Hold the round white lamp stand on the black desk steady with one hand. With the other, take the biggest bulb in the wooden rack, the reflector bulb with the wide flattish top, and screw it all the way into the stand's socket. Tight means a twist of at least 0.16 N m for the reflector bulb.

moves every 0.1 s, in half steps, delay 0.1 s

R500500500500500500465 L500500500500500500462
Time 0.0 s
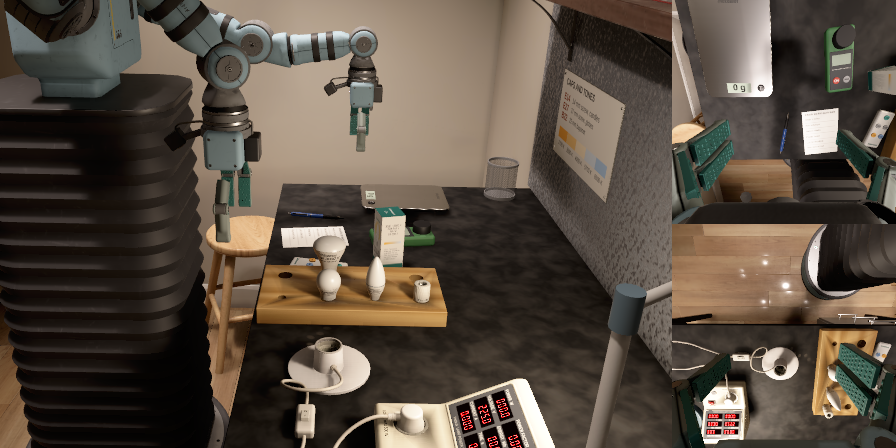C524 R464601478500600500501500600120e426498468 L517615629500600500499500400120e457558629

R502490494503496495500 L505492489497502498500
R503476485509490487500 L511478472492504495500
R510466485516480472500 L521456447484508487500
R518464490521468461500 L530436422477512480500
R519486515527472463500 L532424408473514475500
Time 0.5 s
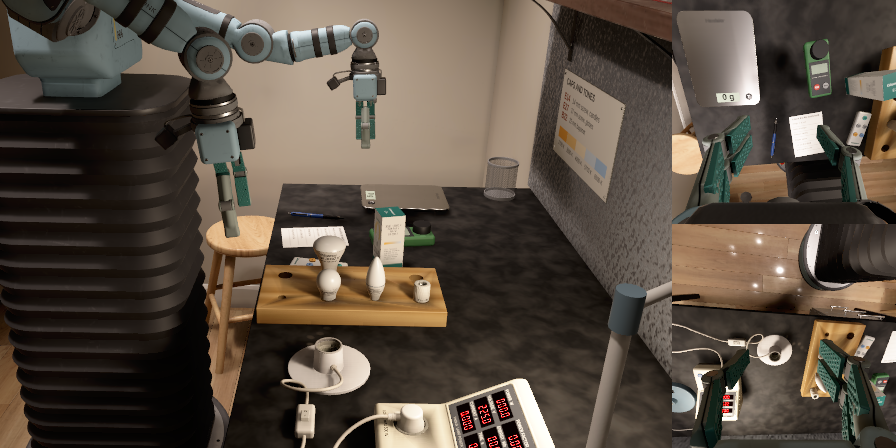C524 R466595476514598510488492599085e412503459 L521608621506599491495492400082e457558628

R512518544532486473500 L533420407470516473500
R509534563534494481500e457648489 L533420414470516473500
R515534579535494483500e467650502 L533416414469516470500
R525516579529490481500 L525416414469516470500
R537494567519484474500 L518414414468516469500
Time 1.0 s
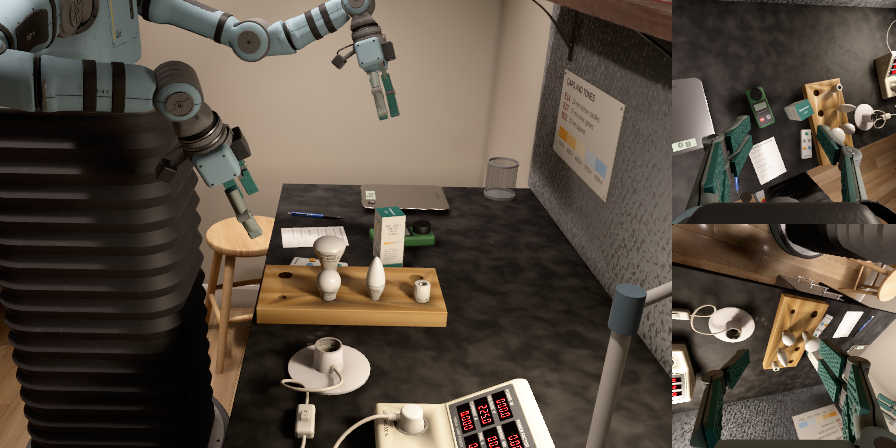C524 R470600490533585542471467590085e393541451 L530586595528589463475470408082e457556622

R545476563511480469500 L513408415467516466500
R550468566509478465500 L510408416465514465500
R553462573507478464500 L506420430468512469500
R554454578507478464500 L502440449473508475500
R553446583507476464500 L501464472484504485500
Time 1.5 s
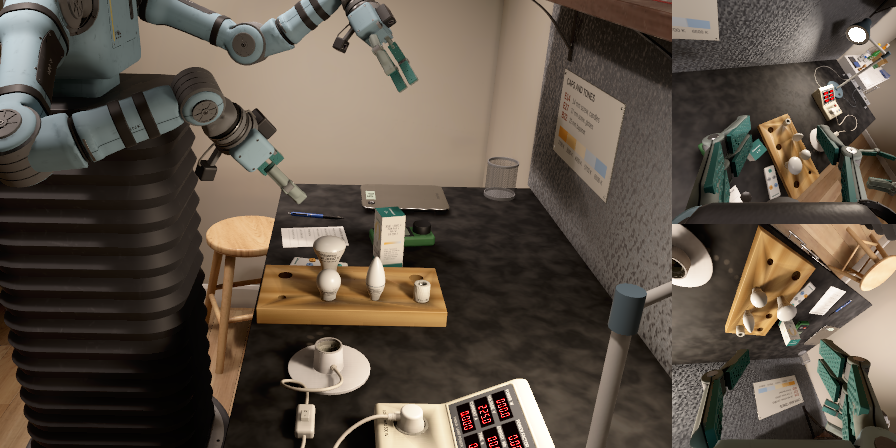C524 R483592509546568557445471578085e399568461 L532563574544564437453457423082e456557616

R553438587505476463500 L502486489
R549428590505478460500
R545420592505478460500
R534424582503480466500
R522438565501484472500
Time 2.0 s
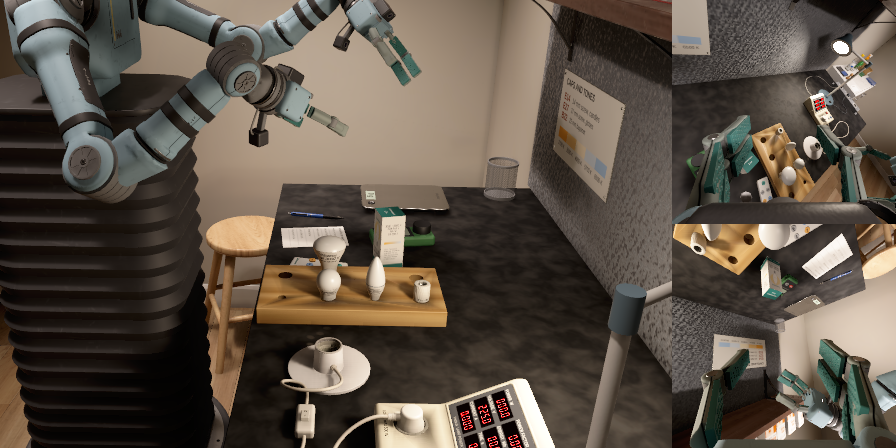C524 R497574533552548571422492562085e418582481 L532560571546559434451455425082e456558615

R512460537502492482500
R504484512
hold
hold
hold
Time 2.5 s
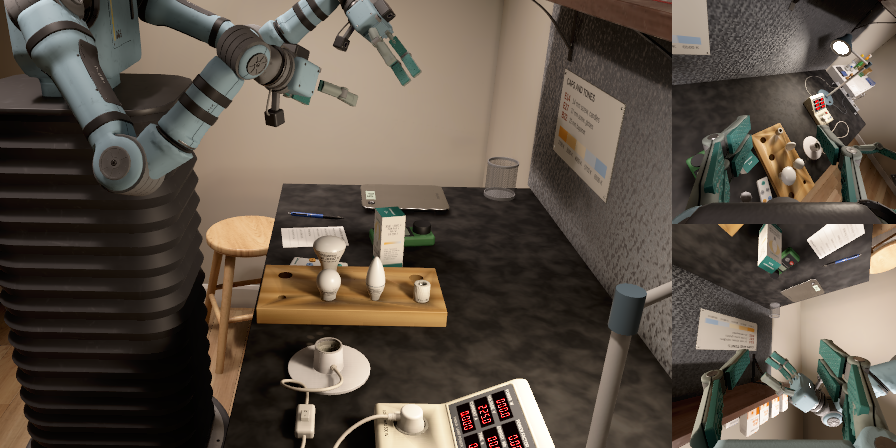C524 R499567540553542574419500558085e426584490 L532560571546559434451455426082e456558615

hold
L499500502
R499506502e500506500 L499506502e499508502
R500516500e500516500 L498516499e500518500
R500526500e503526499 L498526499e500528500
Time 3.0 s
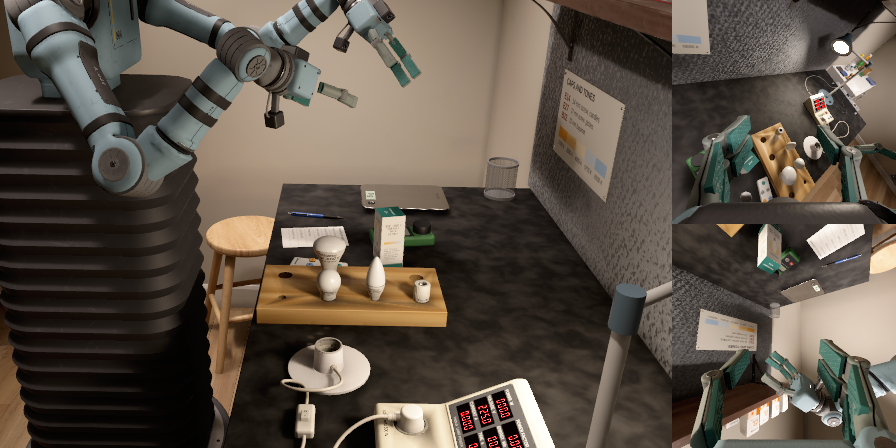C524 R499568540553542574419500558085e425584489 L532561572546559434451455426082e456559615

R500534500500498500500e501536498 L500534500e502538501
R500544500e500544500 L500544500e499544502
R500552500e496546499 L500552500e497548501
R500548500e494544501 L500548500e499546502
R500542500e498542499 L500540500e499542502
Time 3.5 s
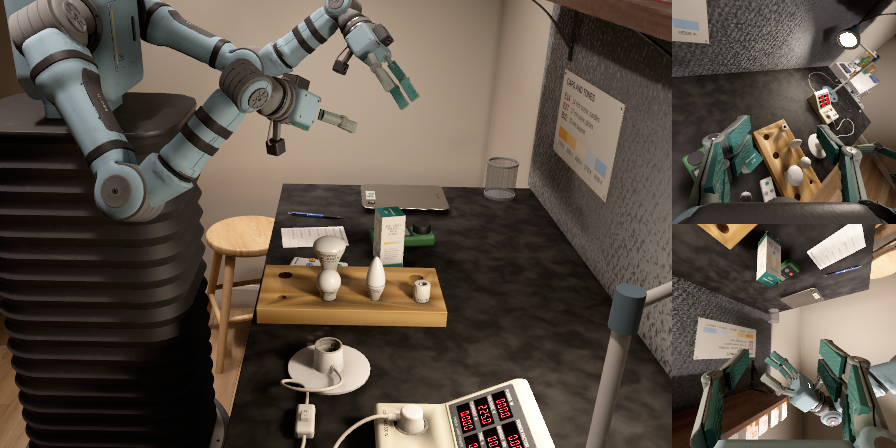C524 R499580540552542574418500557085e425594490 L532573571546559434451455426082e455570615

R498538499e500540500 L500538500e502540501
R498538499e500540500 L500540500e502540501
R500542500e499542502 L500542500e499542502
R499540502e500542500 L499538502e499542502
R499538502e500540500 L499538502e502540501
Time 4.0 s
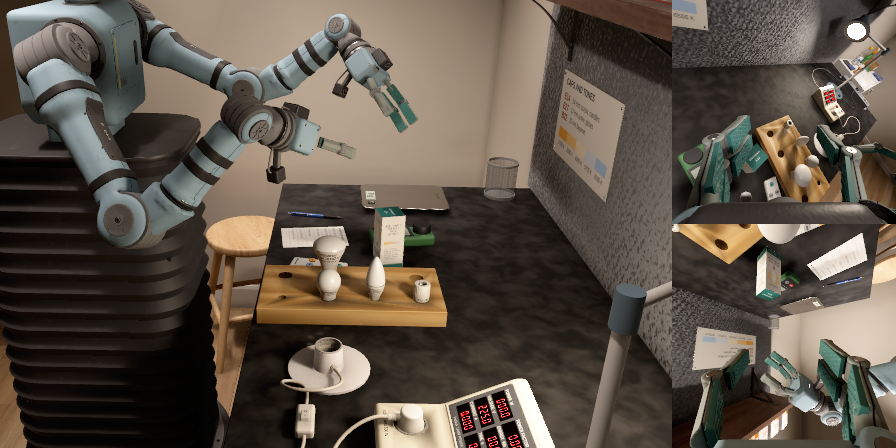C524 R499592540552542574418500558085e425606489 L532584571546559434451455426082e455581615

R500536500e502538501 L500536500e500538500
R500538500e500540500 L500538500e500540500
R500540500e500542500 L498540499e500542500
R500540500e500542500 L498542499e500542500
R500538500e500540500 L500538500e500540500
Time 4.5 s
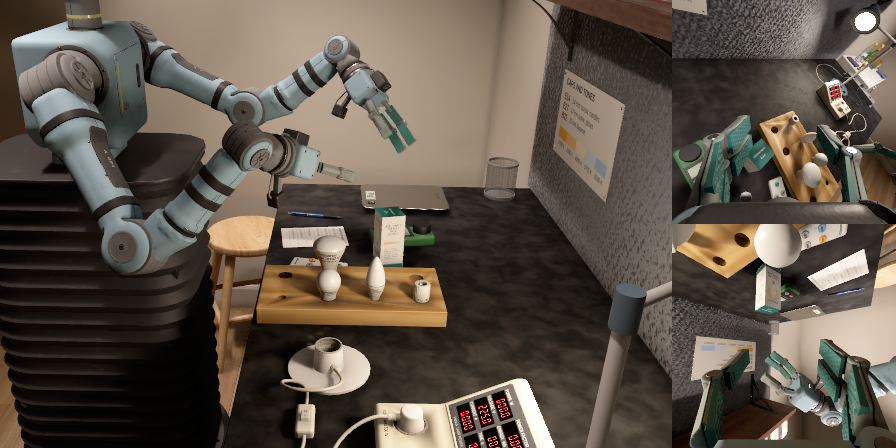C524 R499603540552542574418500558085e425617490 L532595571546559434451455426082e455593615

R500540500e498540499 L500540500e501540503
R500540500e497540501 L500540500e499540502
R499538502e500540500 L500538500e499540502
R499540502e500542500 L499538502e501540503
R500538500e500540500 L499538502e501540503
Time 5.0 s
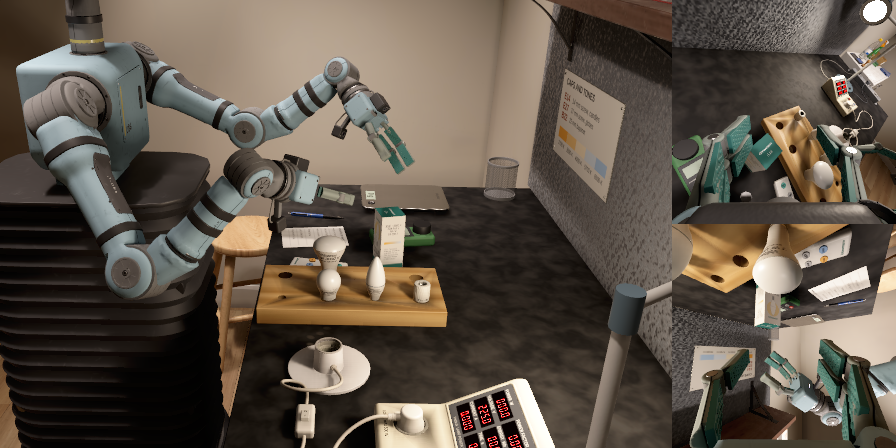C524 R499614540552542574418500558085e425628490 L532607571546559434451455426082e455604615

R500532500e503536499 L500534500e502536501
R500524500e506532499 L500524500e504530501
R500514500e504520498 L500514500e502518501
hold
hold
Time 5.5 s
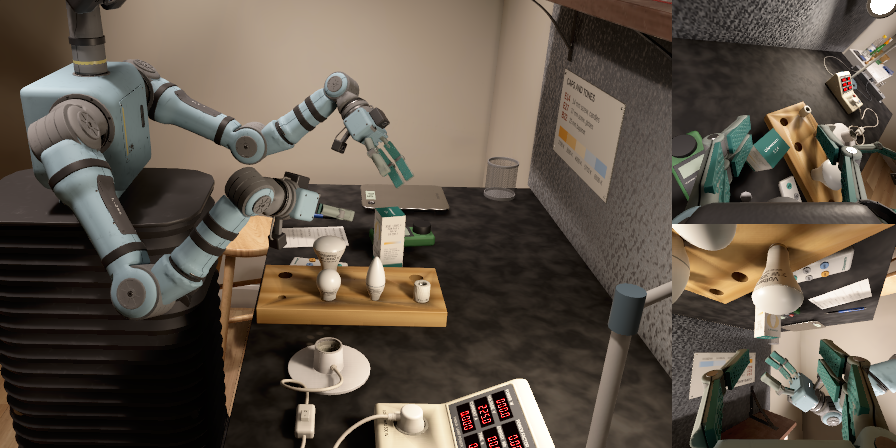C524 R499620540552542574418500558085e426637489 L532613571546559434451455426082e456612615

hold
hold
R502516497
R504530493
R505546492500502500500
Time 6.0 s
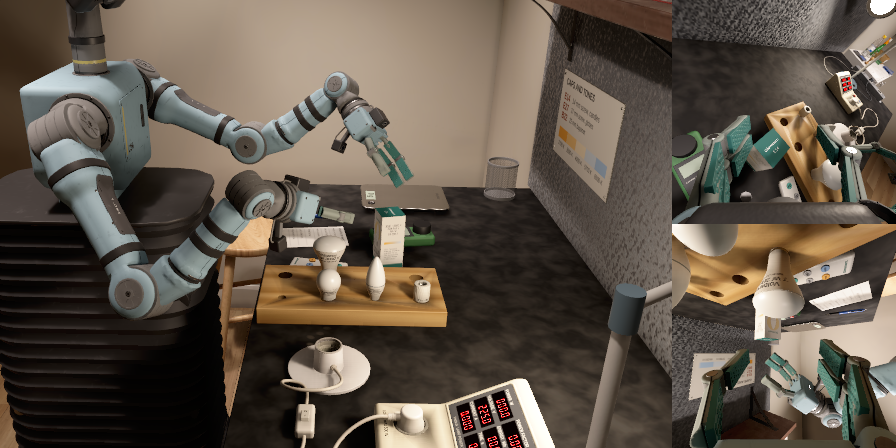C524 R499623539552542574418500557085e425637489 L532613572546559434451455426082e456612615

R503560492
R501558496
R500550500
R500534500
R500522500
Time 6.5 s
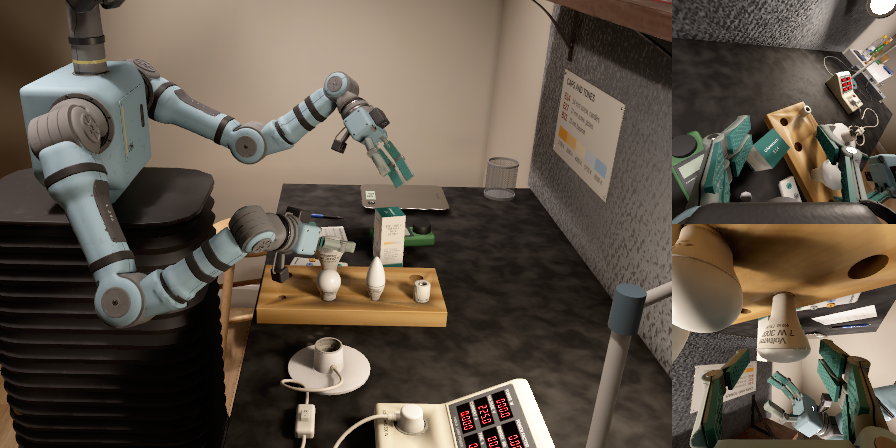C524 R500637538552542574418500558085e418642491 L532613572546559434451455426082e456612615

hold
R498504499
hold
R500500500498500499471
hold
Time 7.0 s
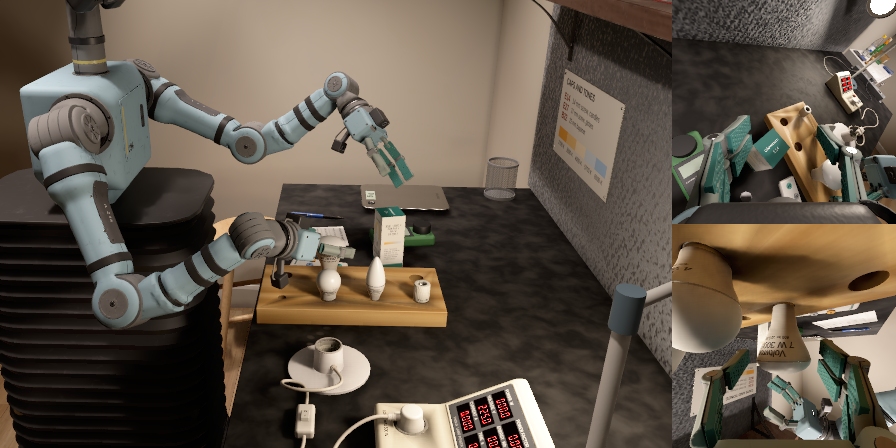C524 R500639538553542574419500558085e417643491 L532613572546559434451455426082e456612615

hold
hold
hold
hold
R499500502500500500495
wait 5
R500488500
